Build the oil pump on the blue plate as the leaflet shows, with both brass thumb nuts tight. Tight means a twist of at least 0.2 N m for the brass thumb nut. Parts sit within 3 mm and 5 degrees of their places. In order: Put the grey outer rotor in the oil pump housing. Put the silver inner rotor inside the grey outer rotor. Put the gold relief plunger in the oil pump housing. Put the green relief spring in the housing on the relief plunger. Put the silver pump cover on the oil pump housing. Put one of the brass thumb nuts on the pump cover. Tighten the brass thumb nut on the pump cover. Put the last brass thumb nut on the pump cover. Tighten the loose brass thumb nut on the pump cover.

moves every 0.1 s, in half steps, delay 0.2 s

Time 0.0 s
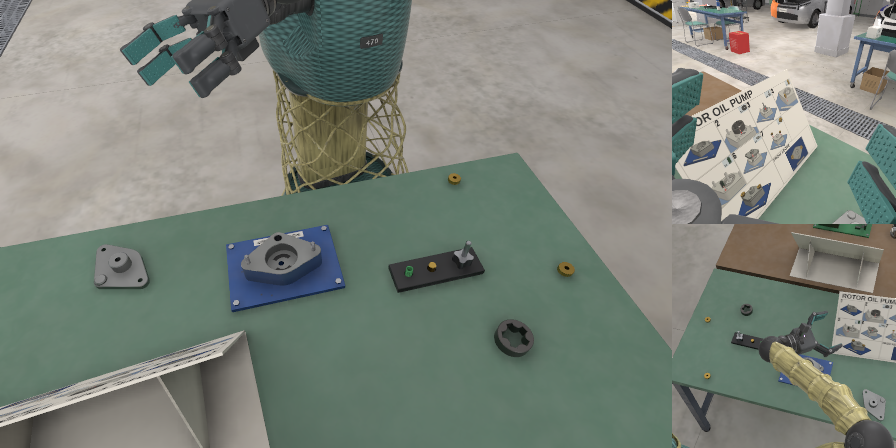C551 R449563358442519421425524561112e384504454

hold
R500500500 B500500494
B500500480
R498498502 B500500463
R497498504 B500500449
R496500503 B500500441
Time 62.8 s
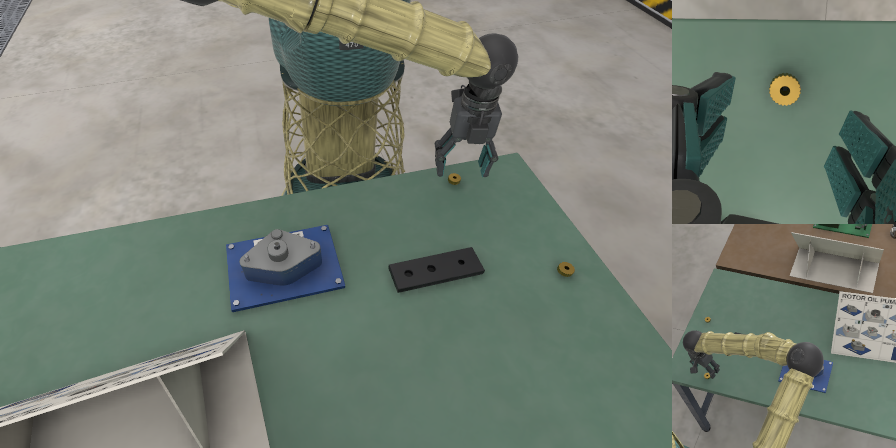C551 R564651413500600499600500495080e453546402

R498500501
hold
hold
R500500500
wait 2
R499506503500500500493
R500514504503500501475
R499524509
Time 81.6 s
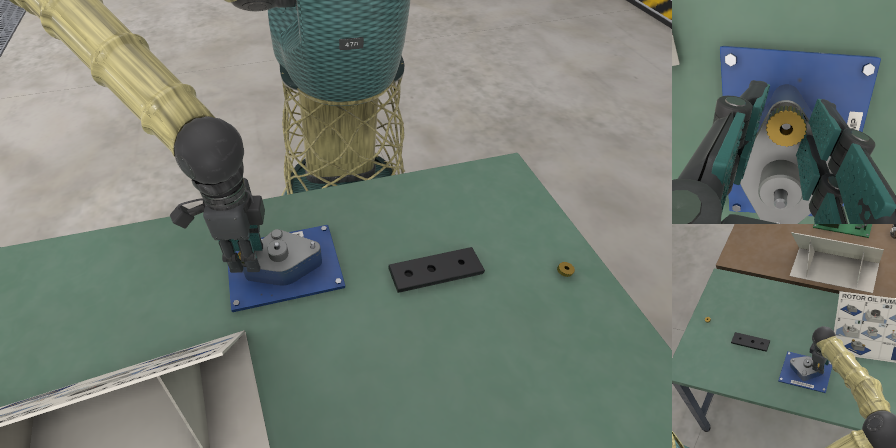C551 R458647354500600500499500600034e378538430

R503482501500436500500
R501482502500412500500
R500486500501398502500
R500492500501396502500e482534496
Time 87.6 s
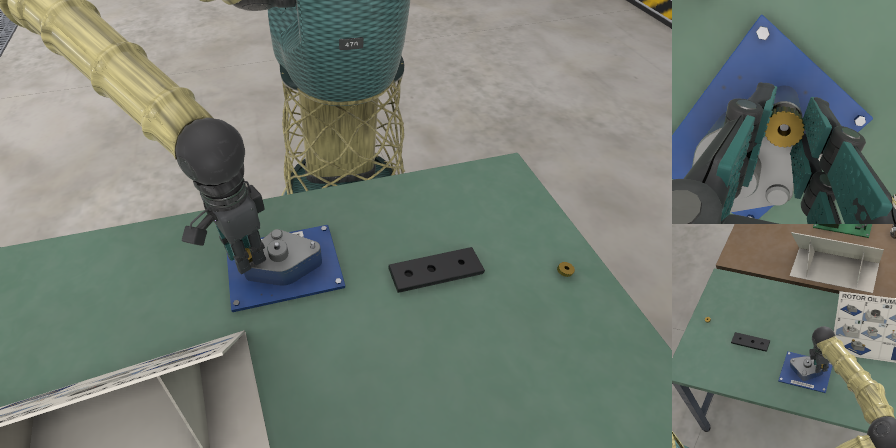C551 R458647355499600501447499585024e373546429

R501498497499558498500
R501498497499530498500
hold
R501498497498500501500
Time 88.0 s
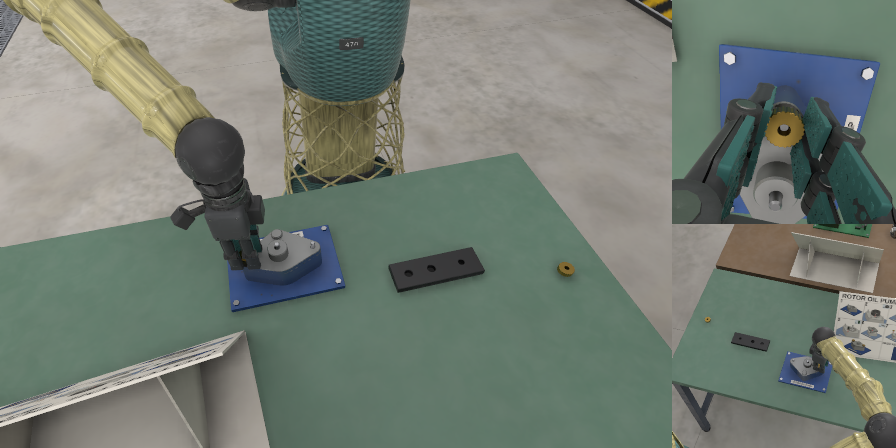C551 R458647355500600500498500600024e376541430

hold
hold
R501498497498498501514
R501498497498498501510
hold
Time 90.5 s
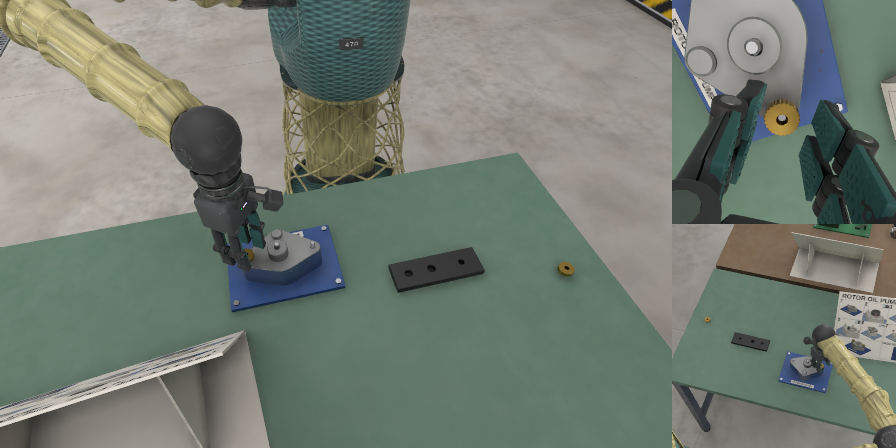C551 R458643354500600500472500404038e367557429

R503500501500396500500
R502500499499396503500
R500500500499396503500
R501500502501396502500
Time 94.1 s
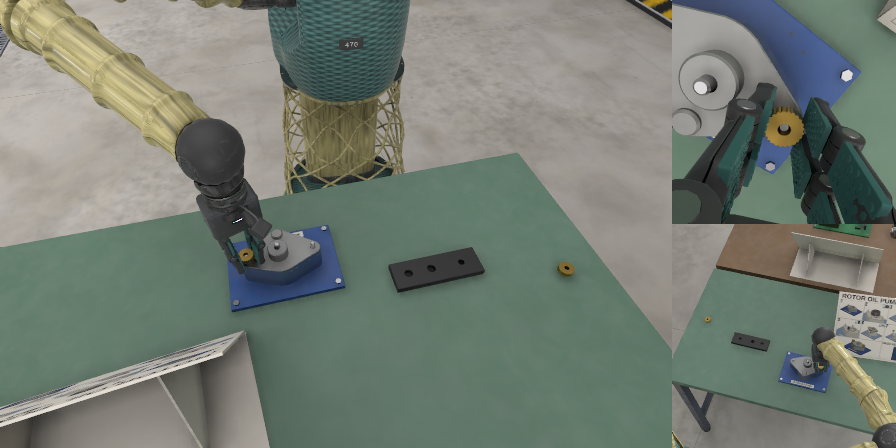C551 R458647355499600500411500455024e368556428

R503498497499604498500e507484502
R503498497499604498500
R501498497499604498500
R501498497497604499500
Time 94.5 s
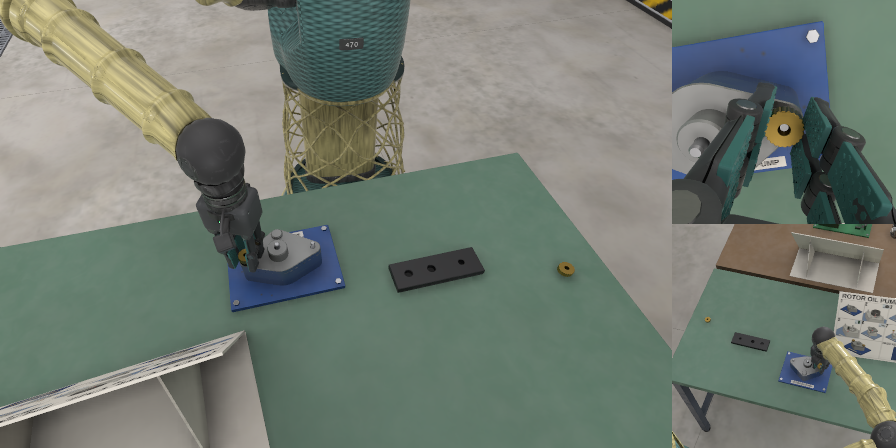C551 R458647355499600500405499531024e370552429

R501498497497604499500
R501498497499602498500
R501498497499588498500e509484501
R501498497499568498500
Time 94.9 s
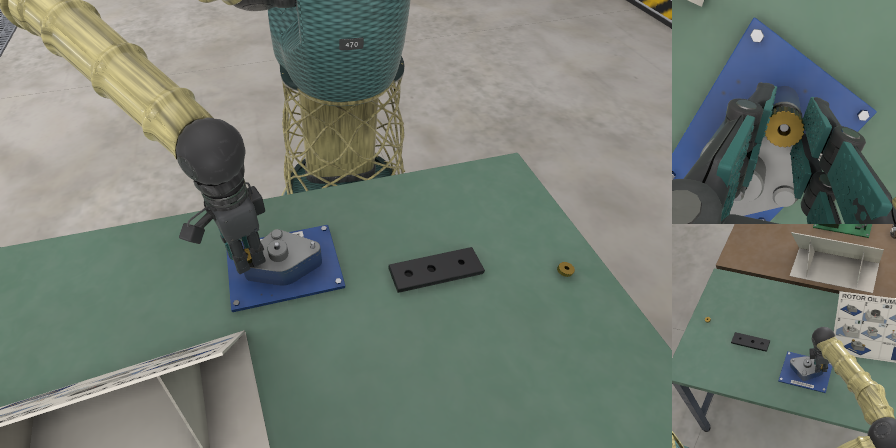C551 R458647355500600500455500589024e372547429

R501498497498540501500
R501498497498514501500
hold
hold
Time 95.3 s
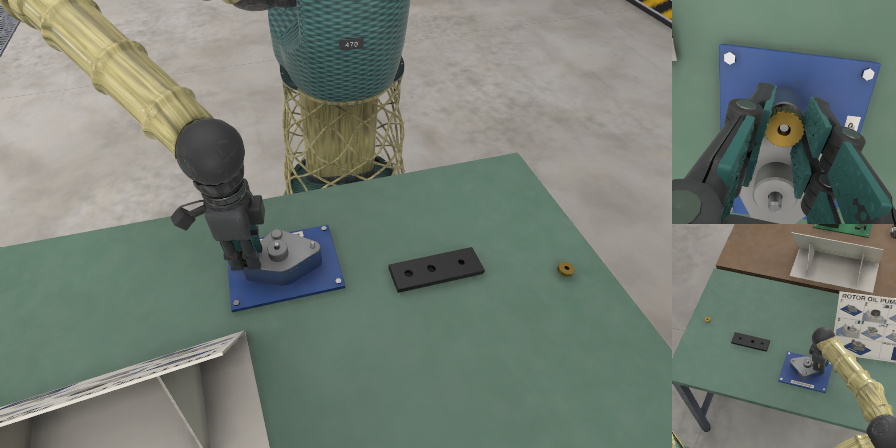C551 R458647355499600500496500600024e374544429

R501498497500500500514
R501498497500500500510
hold
hold
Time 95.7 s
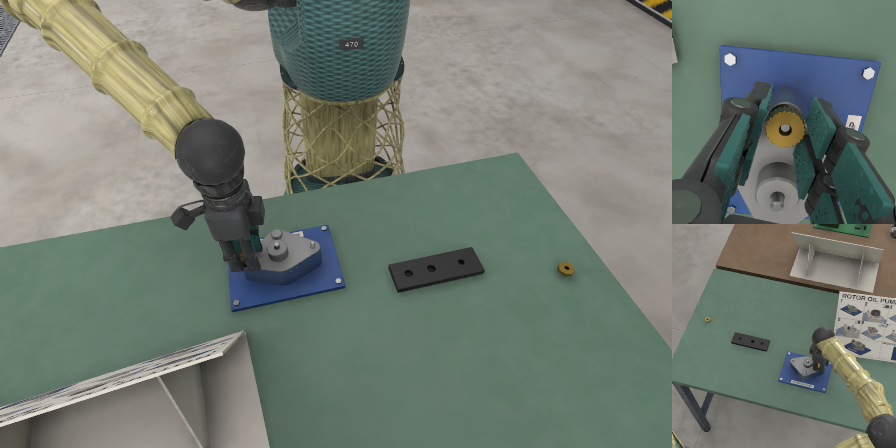C551 R458647354500600500496500600037e374544429

R501496502498490501500
R503490501498468501500
R502482499500442500504
R500480500501418502500
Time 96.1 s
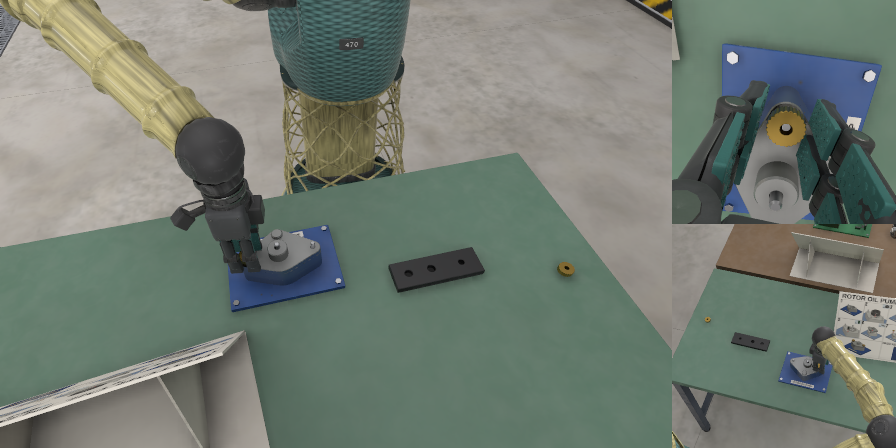C551 R458647354499600500490500600034e374544429

R500482500499402503500
R501492502498398501500
R501498502500396500500e484530497
R500500500501396502500
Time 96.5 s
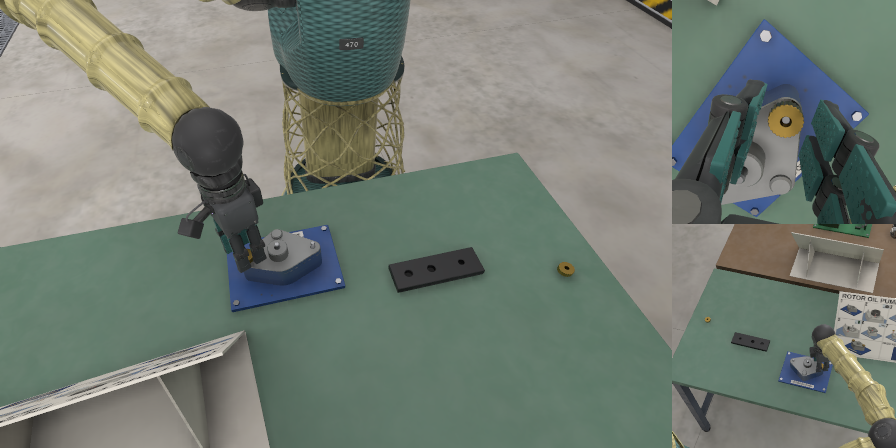C551 R458643354499600499433500574038e372546430

R499500498501396502500
R501500502499396503500
R503498501499396503500
R502498499501396502500e490524497
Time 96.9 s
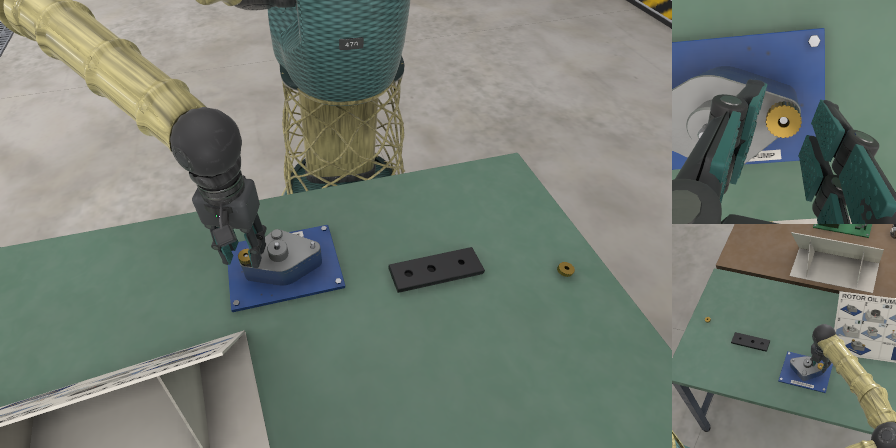C551 R458643354500600500400500505038e369551430

R500500500501396502500
R500502500500398500500
R501500502500398500500
R500500500499396503500
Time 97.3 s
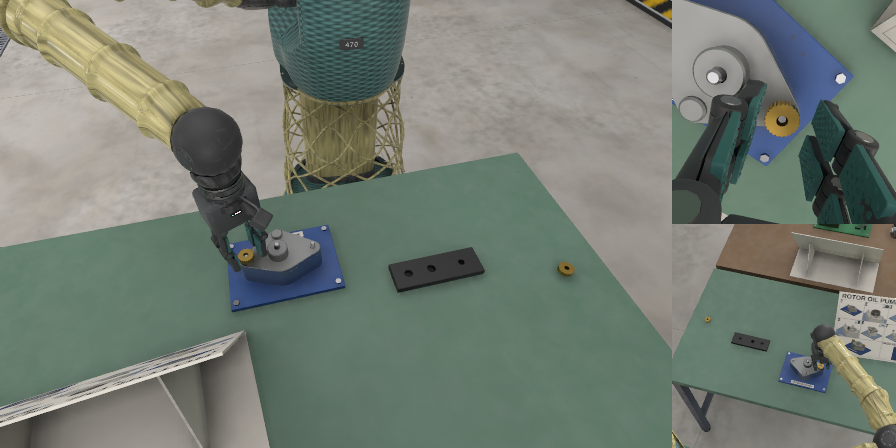C551 R458643354500600500426500433038e367556429

R502498499499396503500
R503500501501396502500e495520498
R501500502501396502500
R500500500499396503500
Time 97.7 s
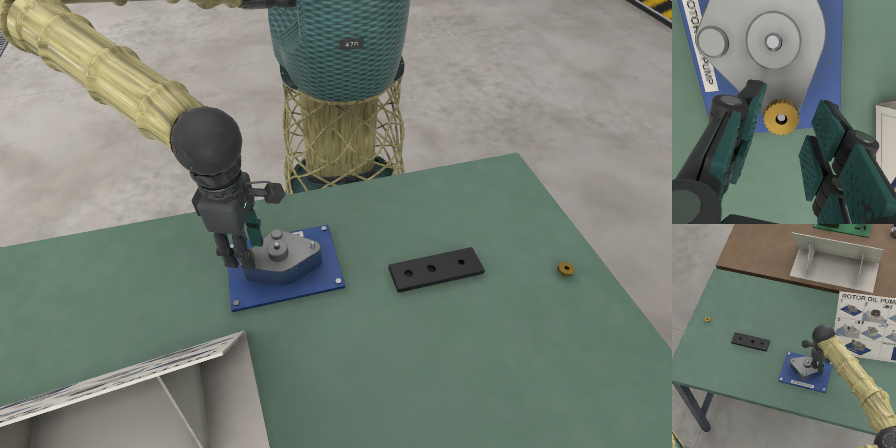C551 R458643354500600500495500400038e366559429

R500498500499396503500
R503498501501396502500
R500500500501396502500e495518498
R500500500501396502500
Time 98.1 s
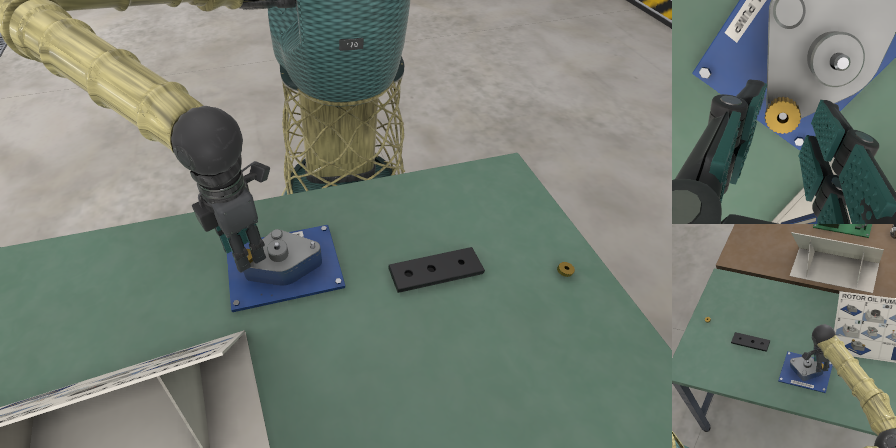C551 R458643354499600499567500426038e365562429

R500502500500398500496
R503510501500396500500
R503514501499400503500
R500518500499418503500
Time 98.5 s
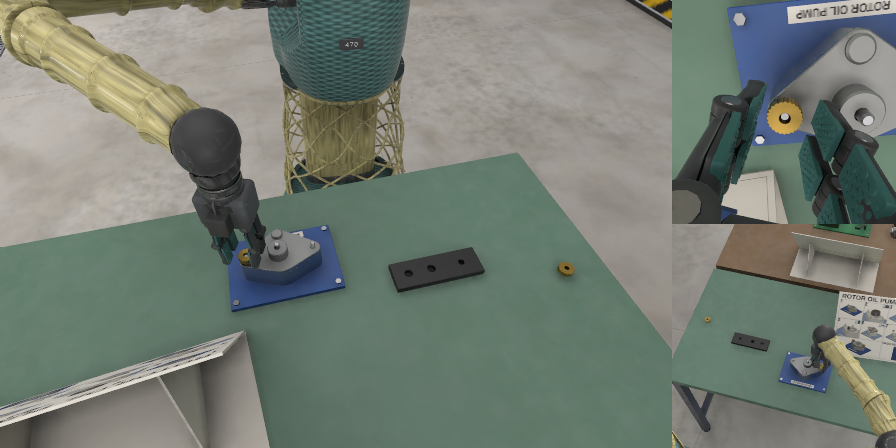C551 R458643354500600500600500494035e364566428

R500518500501440502500e497518497
R500510500500468500500
R502502499500490500478
hold
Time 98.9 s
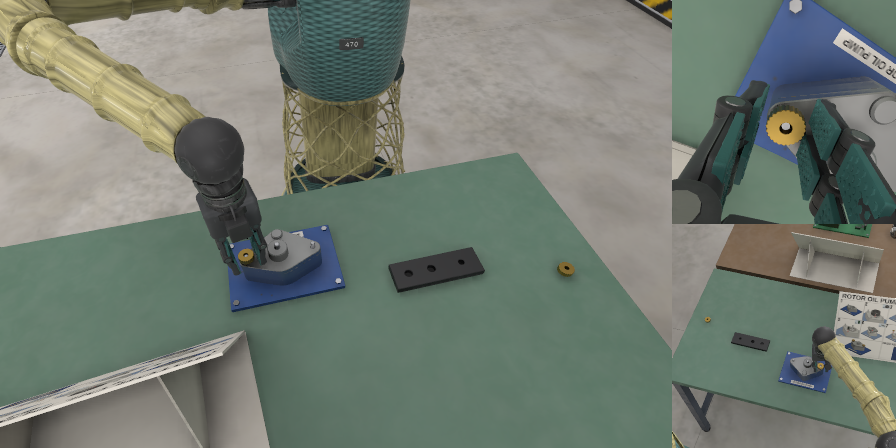C551 R458647354500600500588500548034e364569428

hold
hold
R500500500500506500500
R500500500500526500500
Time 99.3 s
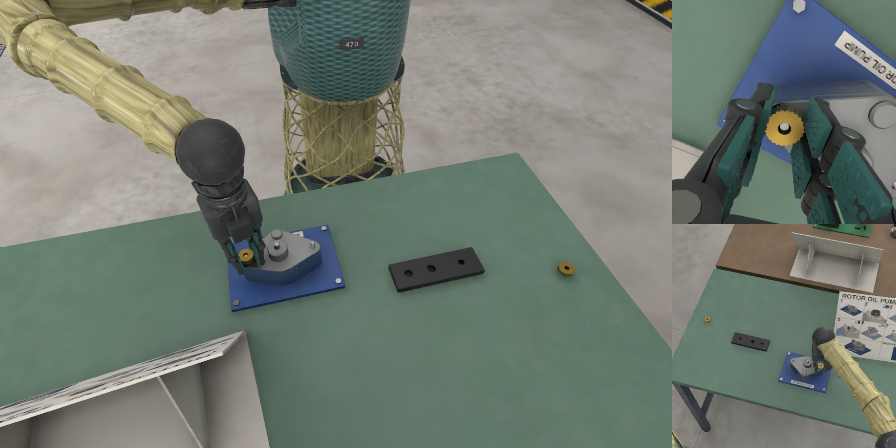C551 R458647355500600500587500549024e364569427

R500500500500552500500
R500500500499578498500
R500500500499596498500
R500500500499602498500
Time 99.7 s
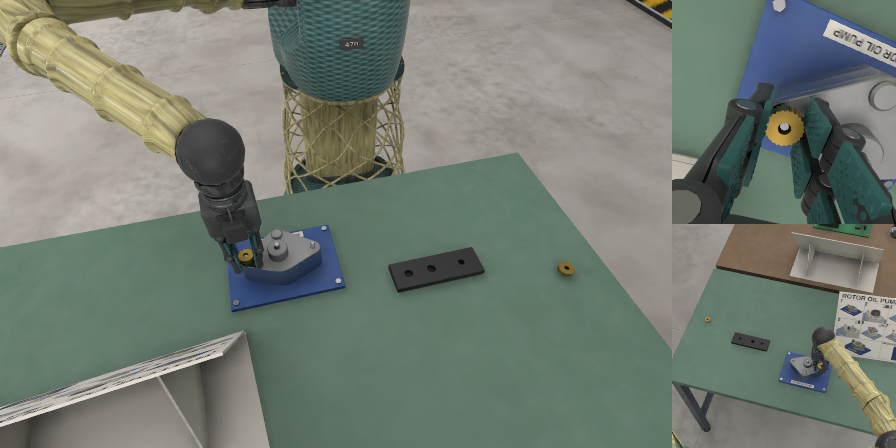C551 R458647355499600500597501524024e364569427

R500500500499602498500e501494502
R502500499499602498500
R504500499499604498500
R504500499499604496500
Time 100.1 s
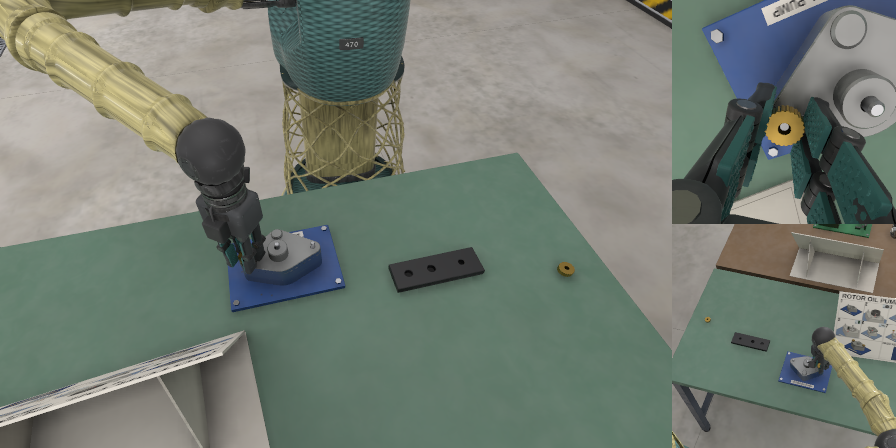C551 R458647355499600500587501450024e364566428

R504500499499602496500
R504500499499604496500e501492502
R504500499499604498500
R504500499499604498500
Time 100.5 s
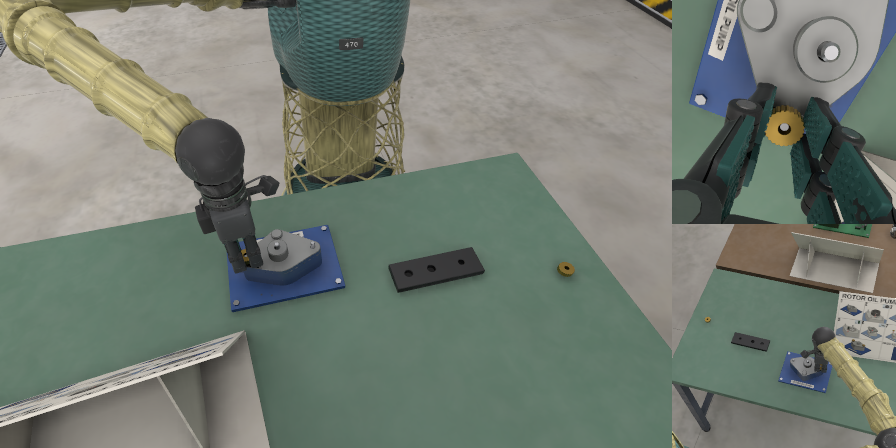C551 R458647355499600500527500404024e365563428

R505500496499604498500
R505500496499602498500
R505500496497602499500e503490501
R505500496497604499500
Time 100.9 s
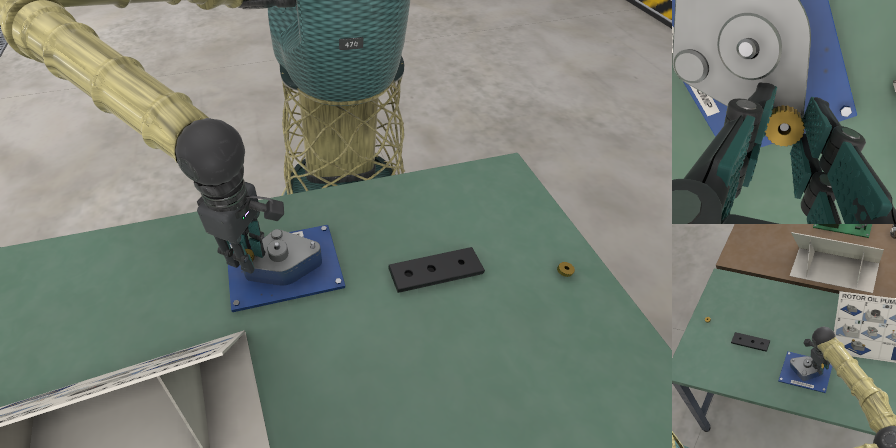C551 R458647355499600501451500413024e367560428

R503500497497604497500
R503500497497602497500
R502500495499602498500
R504500494499604498500
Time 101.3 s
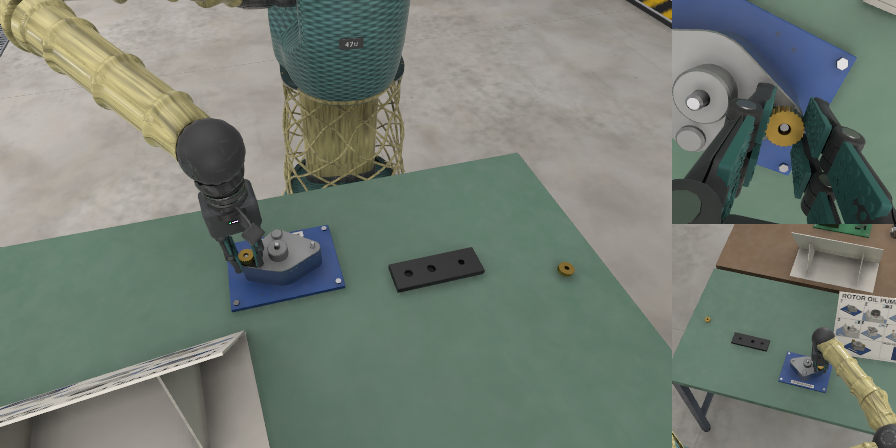C551 R458647355499600500404499473024e368557428

R502500495499604498500
R501500496497604497500e504484505
R501500496497604497500
R501500496499604498500
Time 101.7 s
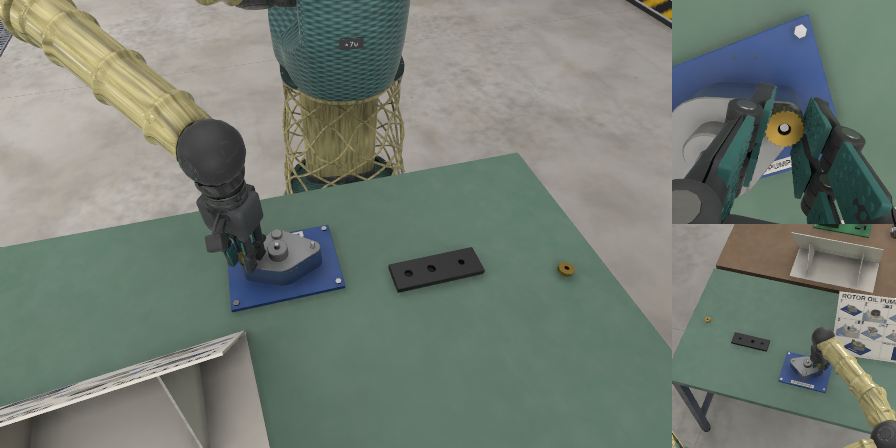C551 R458647355499600501412499548024e370553428

R501498497499602498500
R501498497497586499500
R501498497497566499500e507486502
R501498497500540500500
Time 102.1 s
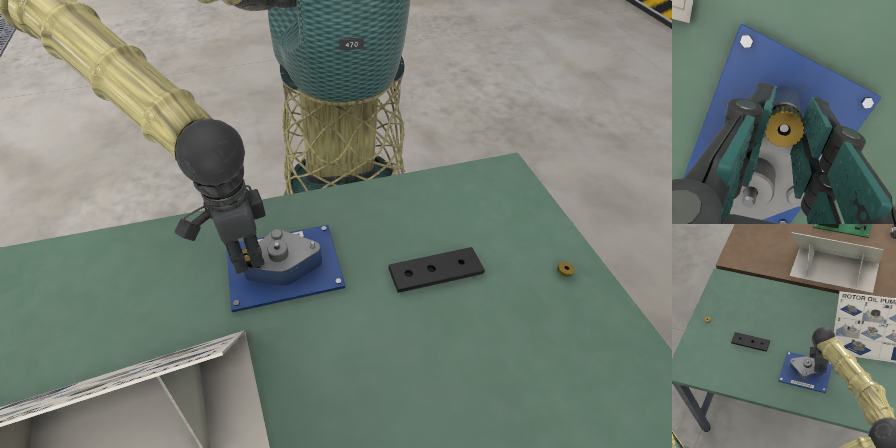C551 R458647355500600500469500595024e372548429

hold
hold
R503498497500502500514
R503498497500502500512
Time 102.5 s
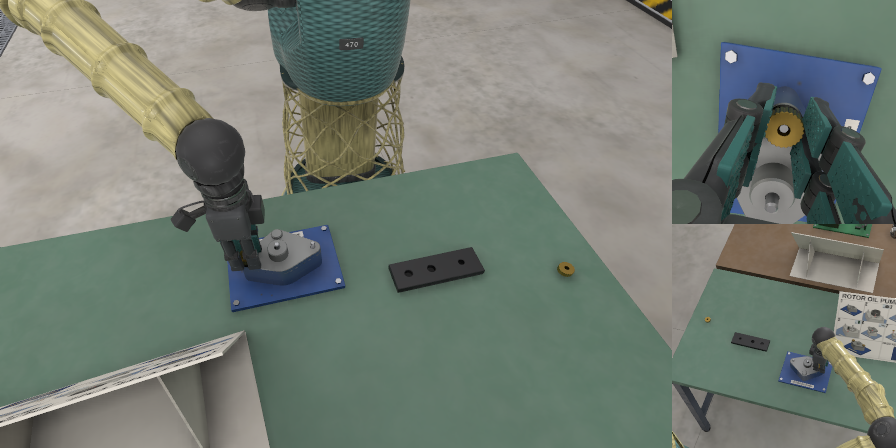C551 R458647355499600500491500600024e373546429

R502500499
hold
hold
hold
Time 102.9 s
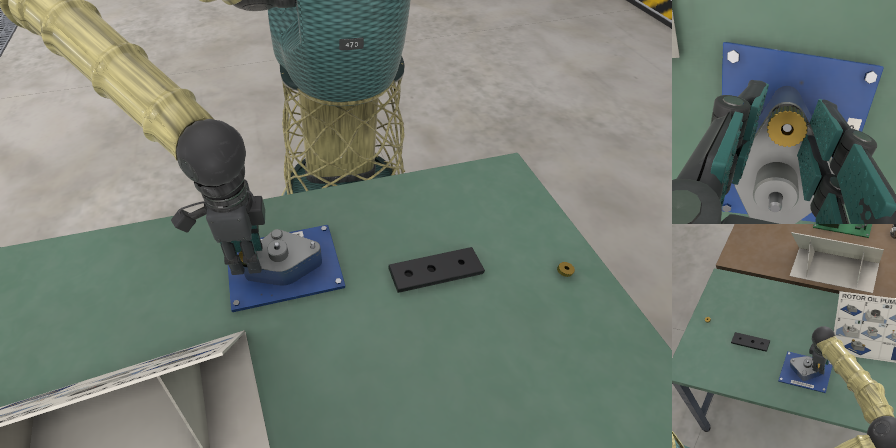C551 R458647354499600500492500600036e373546429

R502494499
R503488501
R504474501500498500500
R509462501500494500500
R524452502498484501500
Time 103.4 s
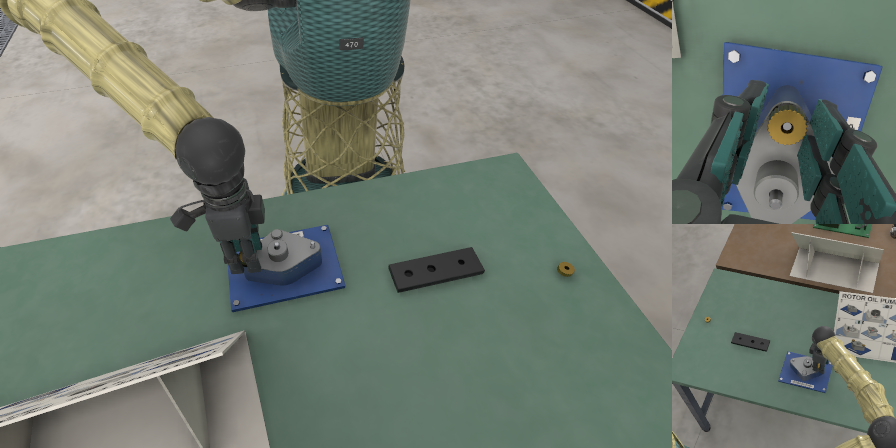C551 R458646354500600500492500600036e373546429

R541446502498474501500
R565452502500462500500
R579462501501454502505e545492471
R590472501501450502500
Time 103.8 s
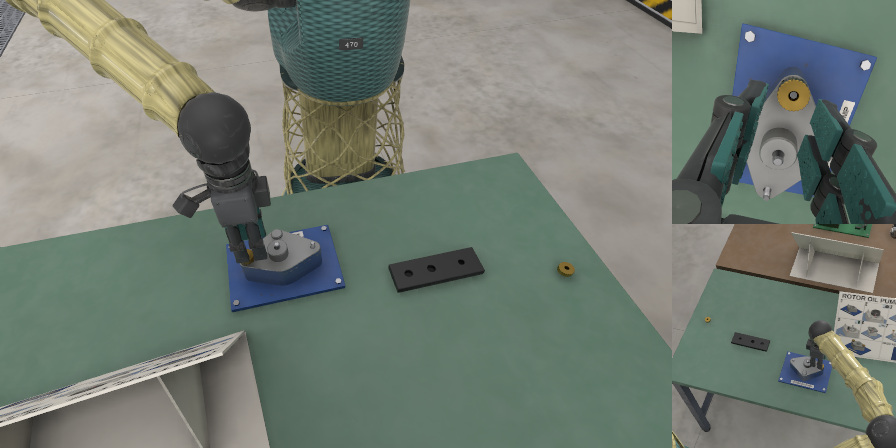C551 R463637355500600499480501598036e375542430

R594480502500448500500
R597484503500448500500
R599488502500448500506
R601492501500448500500
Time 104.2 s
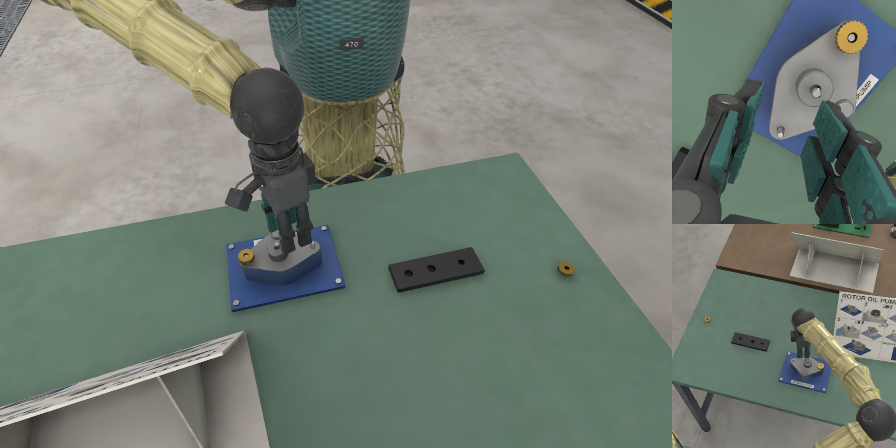C551 R481630355499600500446500584041e386540423

R603496501500446500505
R603498501500446500500e571516461
R601498501500446500504
R599502502499446498500
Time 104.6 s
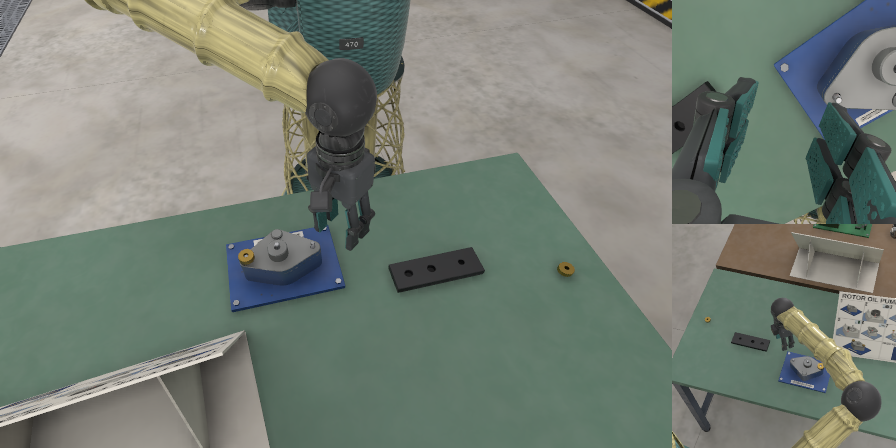C551 R503628355499600500418499557052e402540414

R601504501497446499505
R603504501498446501500
R601506501500448500504
R599508502500448500500
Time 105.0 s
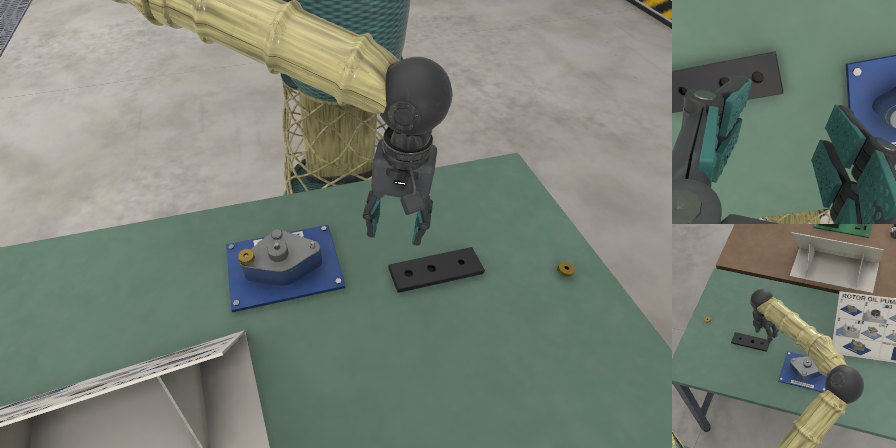C551 R525628355500600500402500519062e419544407

R596510501498448501505
R598512500497448499500
R597514503499448498505
R594514502500448500500
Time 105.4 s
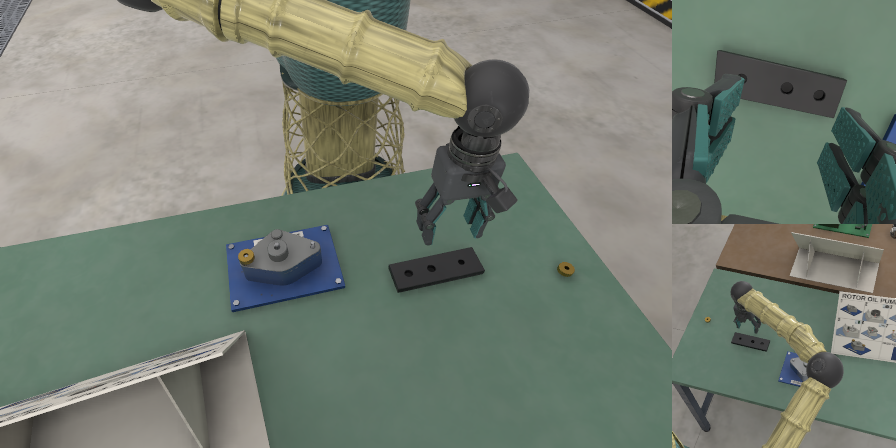C551 R547630356499600500402499479071e438548402

R594518502500448500503
R596520501498448501500
R594524502497448499500
R592526500497448499500
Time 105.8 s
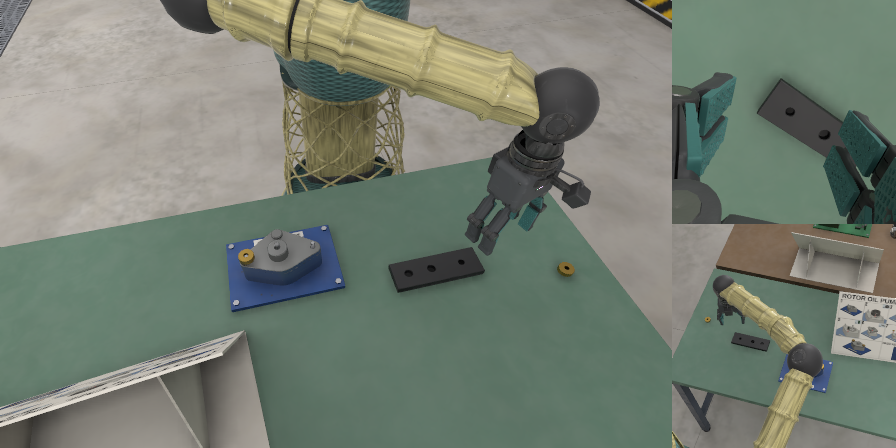C551 R568633356499600500418500442080e457555399

R590532501500450500500
R583540499500452500500
R572546499497456499500
R553544500497464499500
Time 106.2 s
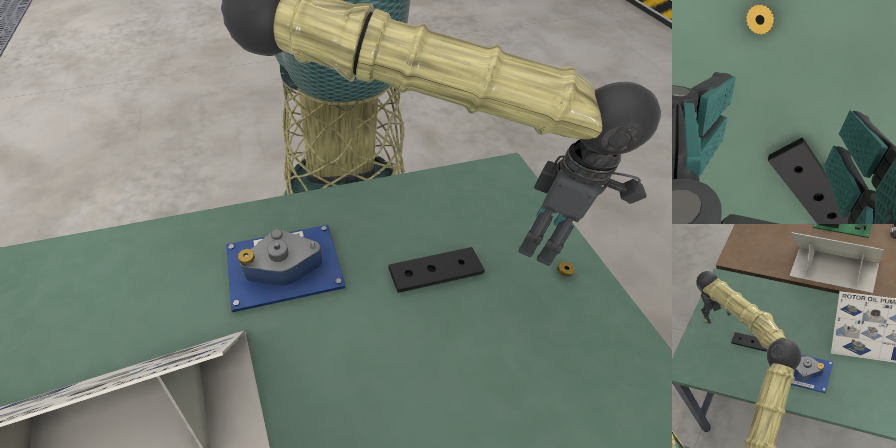C551 R588639357499600500447500415079e476564399

R537540501497474499500
R519530499497486499500
R506516500
R500506500
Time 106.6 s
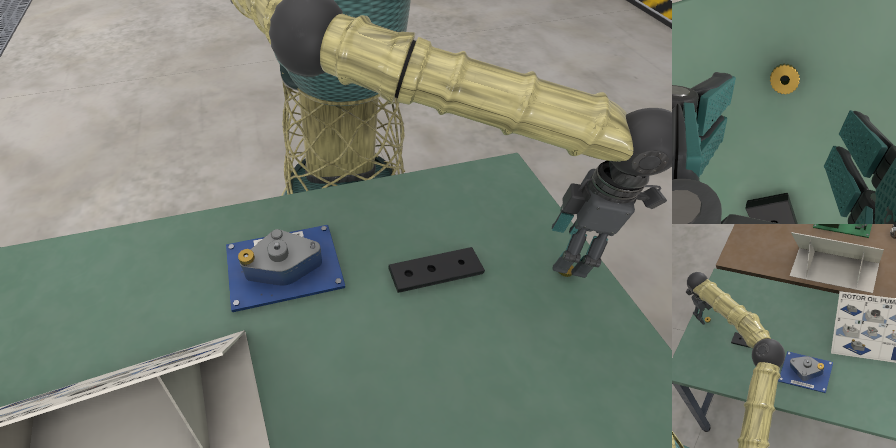C551 R600649357499600500472500404079e489573401

R500502500500500500500
hold
R498500501
R498500501
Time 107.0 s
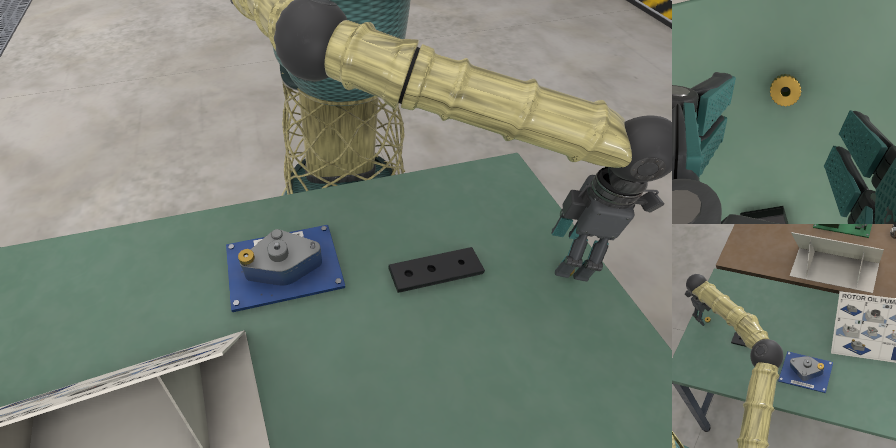C551 R601651357500600500474499403079e490575401

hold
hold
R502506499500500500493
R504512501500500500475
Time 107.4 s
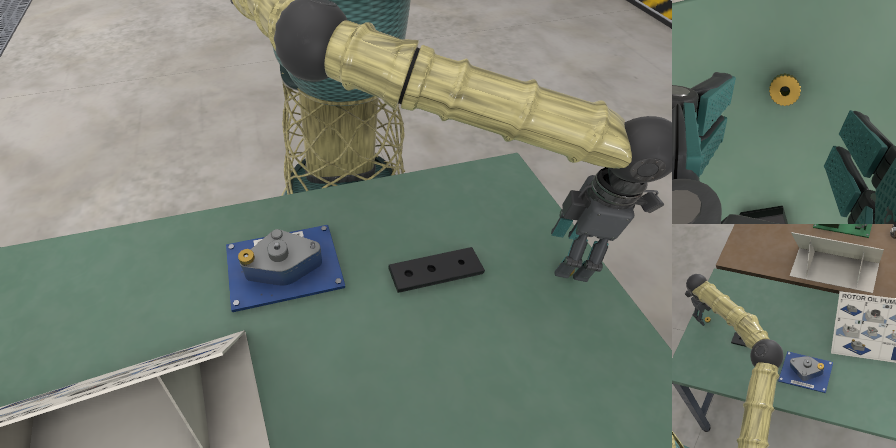C551 R601651357500600500474499403079e490575401

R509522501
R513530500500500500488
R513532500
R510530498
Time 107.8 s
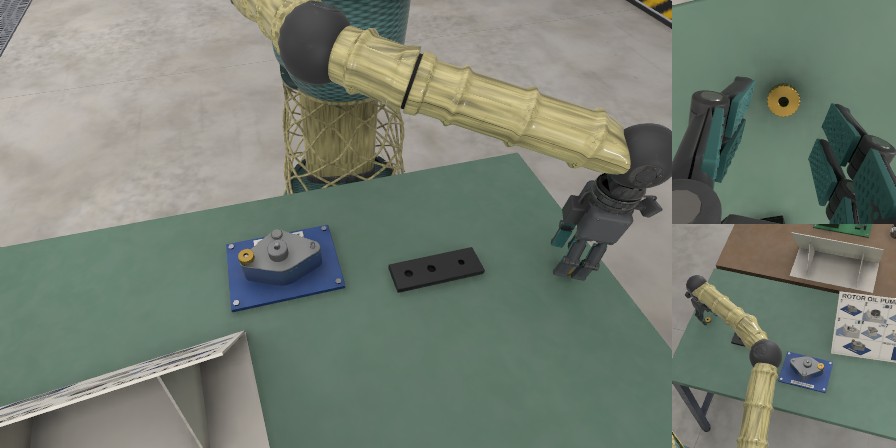C551 R603655357500600500474500403051e491576401

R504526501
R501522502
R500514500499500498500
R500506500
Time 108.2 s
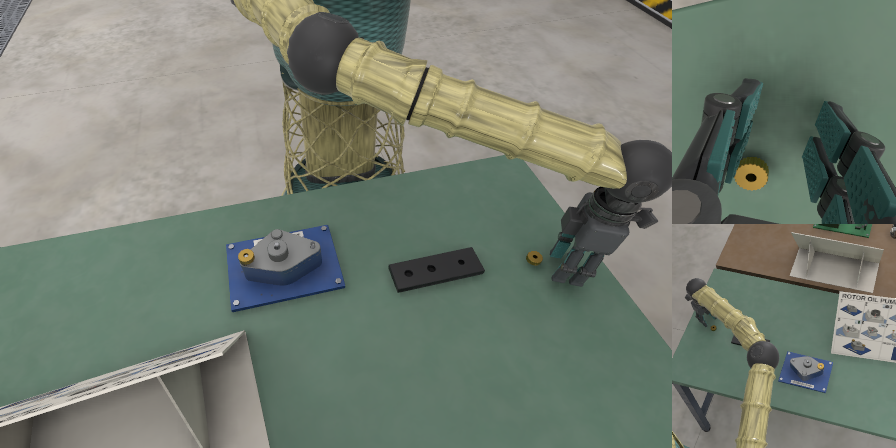C551 R604661357499600500474500403044e494581401

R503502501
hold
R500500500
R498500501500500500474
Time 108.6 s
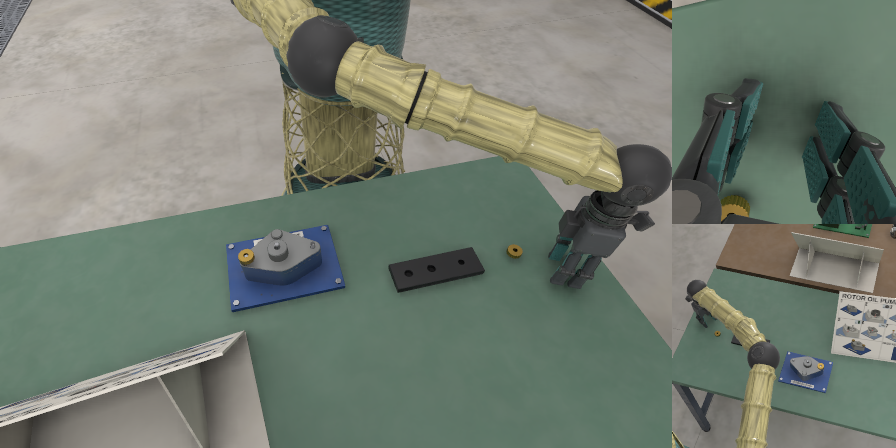C551 R605663357500600500474500403044e494582401

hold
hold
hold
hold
